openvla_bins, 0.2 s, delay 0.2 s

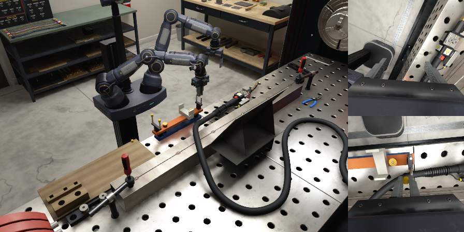R 163 -140 1774, 2 81 59, 76 -40 51, 14. L 282 -366 1997, 3 81 59, 87 27 -41, 92. Base. Camera 1988, -2 -81 -59

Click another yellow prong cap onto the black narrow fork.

127 128 127 128 128 128 1 127 128 127 128 128 128 214 128 128 128
